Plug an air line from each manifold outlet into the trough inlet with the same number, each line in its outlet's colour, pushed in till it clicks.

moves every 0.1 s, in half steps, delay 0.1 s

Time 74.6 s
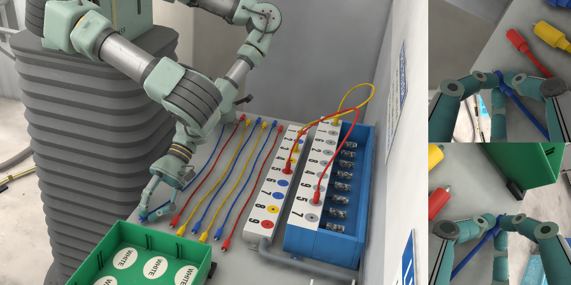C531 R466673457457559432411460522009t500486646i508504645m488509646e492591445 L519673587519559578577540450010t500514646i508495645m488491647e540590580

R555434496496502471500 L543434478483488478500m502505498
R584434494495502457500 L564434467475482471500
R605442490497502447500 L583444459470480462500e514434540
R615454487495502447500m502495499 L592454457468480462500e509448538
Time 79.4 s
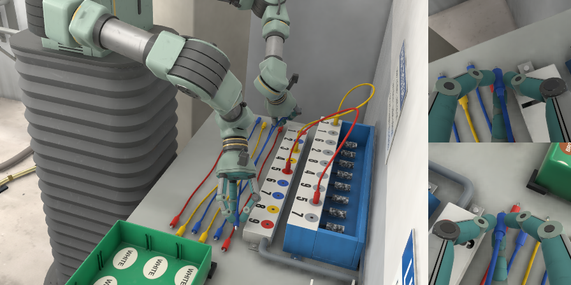C531 R519667446503570429408530525012t500487646i513507647m487506646e494576443 L565666569535575557593478472012t500513646i513493646m488493646e543579591

R498488499504502506500 L496488499500500504500
R501468498513504516500 L498468495498500516500
R505438493526506527500m503499499 L499438491496502531500
R508406490539510543500 L500406489494502549500
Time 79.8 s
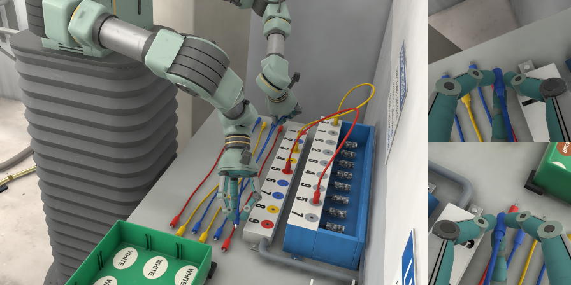C531 R519663446496574433407521529012t500487646i513507647m487505646e493572440 L565662568529578556595485472012t500513646i513493646m488493646e544575592

R511384487549514551500e473426455 L500386485494500560500e505450515
R515374489554518553500 L503376482490498563500
R520378486554524538500 L508380473486488552500
R531384480544538513500 L521386463477470532500e499428487
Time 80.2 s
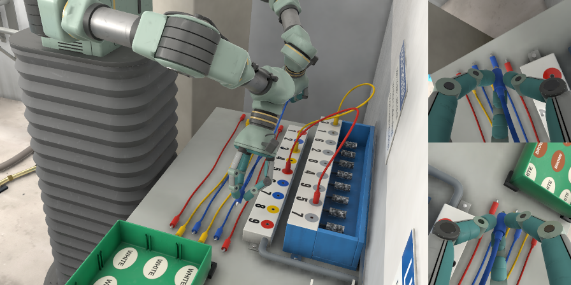C531 R521643444468585459409484539012t500487646i513508647m487505646e489559433 L565643565500585552595517473012t500513646i513493646m487494646e544564596

R541392473532554491500 L530392452470450510500
R547396467522566476500 L539396444468434494500
R549404468518570471500 L536402437466432487500
R553414469513568466500 L528414427468436483500
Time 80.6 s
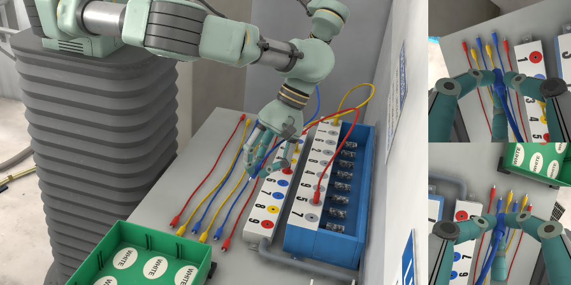C531 R530626440466593486426483565012t500487646i513508647m487505646e483552427 L571625555484593532599516503012t500513646i513493646m488494646e544555595

R554432476509560467500 L514432409469448481500
R560454485504550467500 L497454387474464479500
R562474490500540468500 L481472368476476478500
R565484493497536469500 L470484357478482479500
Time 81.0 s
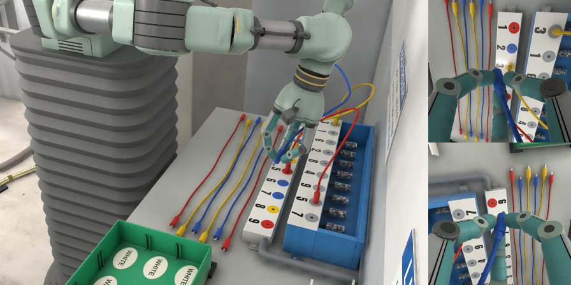C531 R540616437483598498448492585012t500487646i513508647m487505646e481551425 L572616536489599512596507526012t500513646i513493646m488494646e544554591

R564488495495534468500 L466488356478486479500
R560490500495534468500 L461492358478488479500
R551500503495532470500 L453500363479490477500
R536512506494530472500 L442512368479494477500
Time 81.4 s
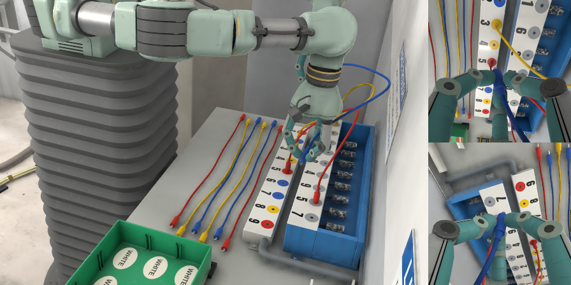C531 R552615436501600497466503594012t500487646i513508647m487505646e481553425 L567615511501600500594499533012t500514646i513493646m488494646e544557579

R527522508494528472500 L432520372481496477500
R522526511494526472500 L427528375480500479500e485546417
R519530512494524472500 L425532378482500480500
R517534511495522474500 L431540387483500483500
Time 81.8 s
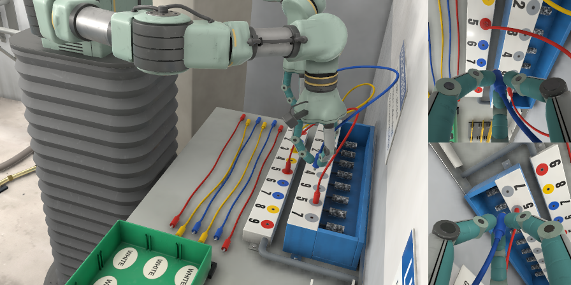C531 R557620437516598492483510598012t500487646i513508647m487505646e479558422 L555620488514598489593490535012t500514646i513493646m488494646e541564565

R513542511495518479500 L441556408486500486500
R506554511 L461584440489500489500
R502564512498506493500 L478612470
R500572511 L488628491
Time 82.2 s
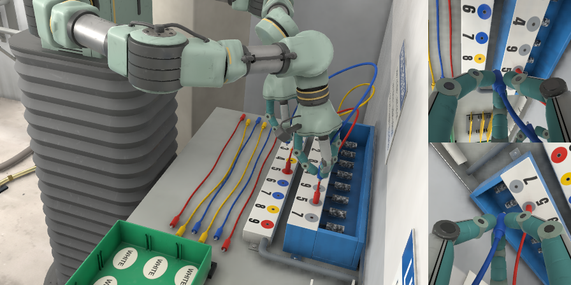C531 R559629438524596489492513599012t500487646i513508647m487505646e478565421 L548633475521596483592486536012t500514646i513493646m488494646e537574556

R498574510 L494628500
R497574507 L495618502
R496568505 L495598502
R496556505 L495570502
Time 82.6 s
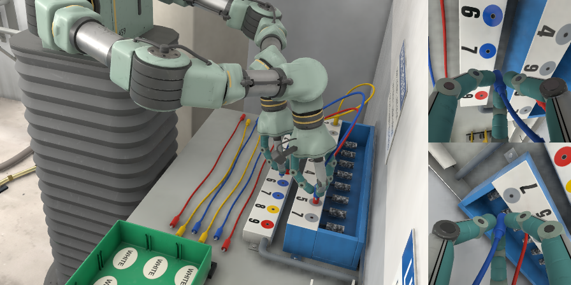C531 R559642439525596489493513599012t500487646i513508647m487505646e479574422 L547655474521596483592486536012t500514646i513493646m488494646e534588555

R497538503i498499499m502499499 L497544503
R497520503 L499520504
hold
hold
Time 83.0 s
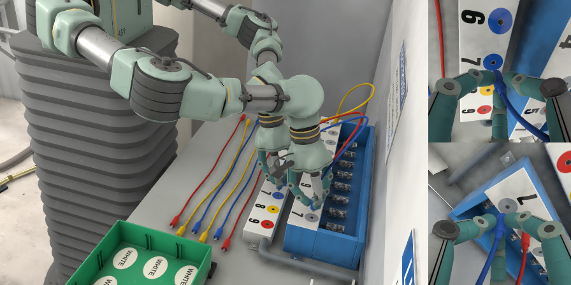C531 R559648439525596489493513599012t500487646i513508647m487505646e479577423 L547661474521596482592486536012t500514646i513493646m488494646e533592555

hold
hold
Ri498498499
R497496503 L499496504
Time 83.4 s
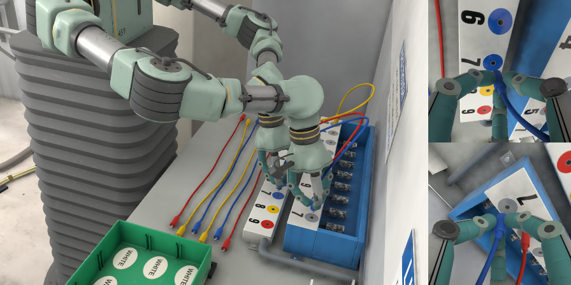C531 R559648439525596489493513599012t500487646i513507647m487505646e479577423 L547661474521596482592486536012t500514646i513493646m488494646e533592555

R496494505 L500496504
hold
hold
L499496504
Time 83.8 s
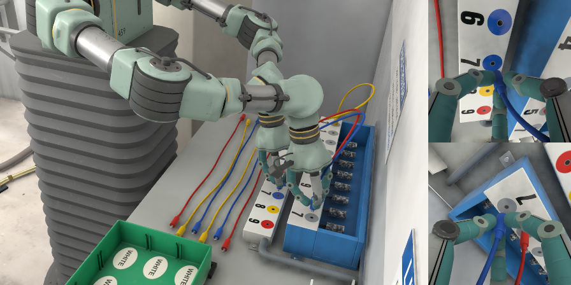C531 R559648439525596489493513599012t500487646i513507647m487505646e479577423 L547660475521596482592486536012t500514646i513493646m488494646e533592555

hold
hold
R499502504502500501500 L496500505
R500510504 L498506506
R500518506504500500500 L498512506
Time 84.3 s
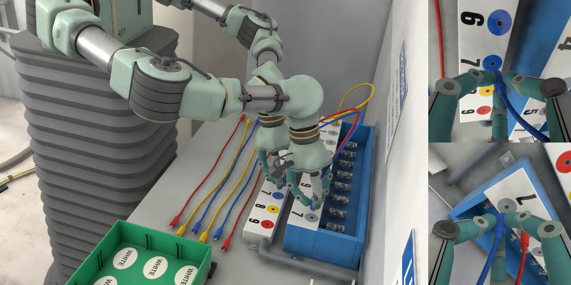C531 R559648439525596490493513599012t500487646i513507647m487505646e479577423 L547661475521596482592486536012t500514646i513493646m488494646e533593555

R500520506 L498516506
R499518504 L499516504e495506491
R497514501501500503500 L497514503502500501500e495498490
R499508502503500510500 L499506502506500507500
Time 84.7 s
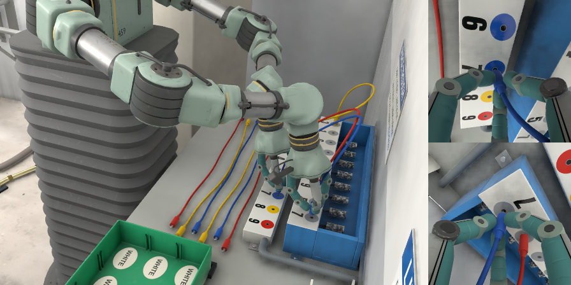C531 R559652439525597491493511599012t500487646i513507647m487505646e479580423 L547664475521596483592486536012t500514646i513493646m488494646e532593555

R499504502506500517500 L501502503512500513500
R503500499509500527500 L504498500519500523500
R503498499511500532500 L503498499523500528500
R503498499511500532500 L503498499521500528500
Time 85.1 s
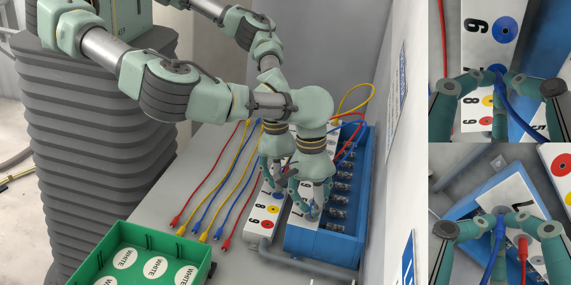C531 R560653439511599496491505599011t500487646i513507647m488505646e485579429 L547665475510599492593493535012t500514646i512493646m488494646e530591548

R502496501509500525500i498500499 L500496500517500522500
R499496504505500515500 L497496501510500513500
hold
hold
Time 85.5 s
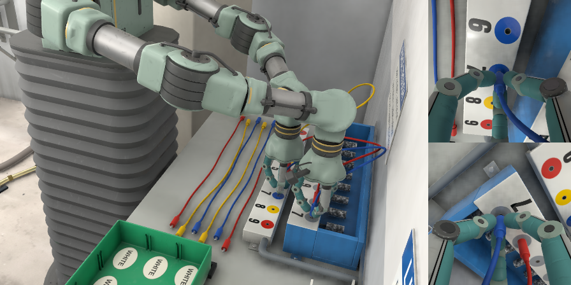C531 R560653439500600500491500600011t500487646i513507647m488505646e490578437 L547665475500600500594500535012t500514646i512493646m488494646e526589541

hold
hold
hold
hold
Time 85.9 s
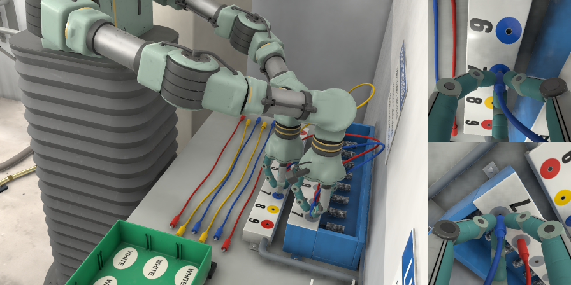C531 R560653439500600500491500600011t500487646i512507647m488505646e490578437 L547665475500600500594500535012t500514646i512493646m488494646e526589541

hold
L496498505
hold
hold
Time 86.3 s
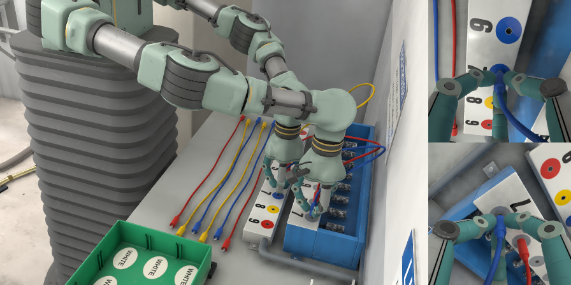C531 R560653439500600500491500600011t500487646i512507646m488505646e490578437 L547665475500600500594500535012t500514646i512493646m488494646e526589541

hold
hold
Rt500503499i497498499m503499499 Lt500497499i496502498m504502498
Rt500508496i491494495m509495495 Lt500493497i490505495m510505495
R495498502t500513493i484490490m516491490 Lt500487494i483509490m517509490
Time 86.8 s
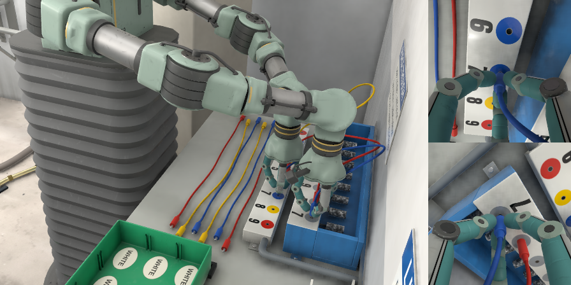C531 R560653439500600500491500600010t500488645i512507646m488505646e490578437 L547665475500600500594500535010t500513646i511494645m488494646e526589541

Rt500515492i481489488m519490488 Lt500485492i481511488m519510488
Lm519510488
R494498504 L497500503
R494502504i482488489 L497502503
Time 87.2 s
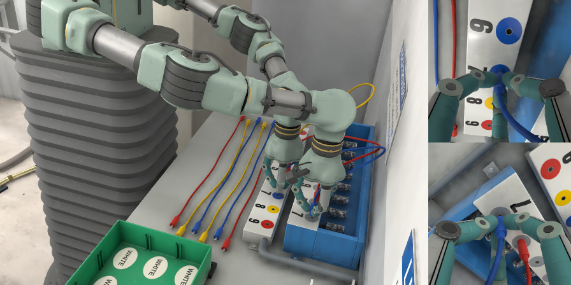C531 R560653439500600500491500600008t500489645i511507646m489504645e490578436 L547665475500600500594500535008t500512645i510494645m489494645e526589541

R494508504 L497506503
R494514504t500515491i481487487m520490487 L496512505t500485492i480511487m520511487
R494522504t500517490i479486485m523489485 L496522505t500483490i478513484m523512484
R494532504t500519489i476485482m525488483 L499530504t500481489i475514482m525514482
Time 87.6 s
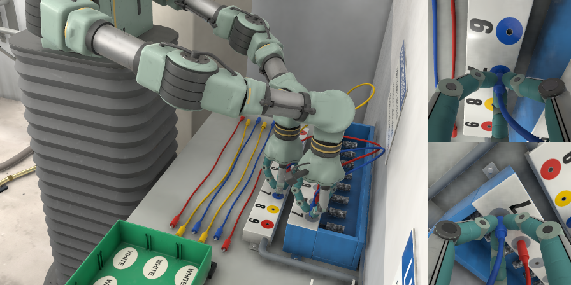C531 R559654439500600500491500600007t500489645i511507646m489504645e490579437 L547666475501600500594500535008t500512645i510494645m489494645e526590540

R497538503t500519488i475484481m526487482 L499538504t500480488i474515481m526514481
R497542503t500519489i474484479m526487481 L499542504
R495544502 L499542504
hold
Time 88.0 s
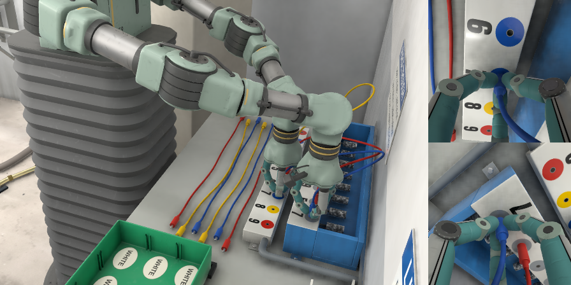C531 R559656439501600499492501600007t500490644i510507645m488502644e491581439 L547668475501600499594499535007t500512645i509495644m489495645e524592538

R497530503 L498526506
R496512505 L498514506
R496502505i476484482 L498504506
R496494505 L498496506
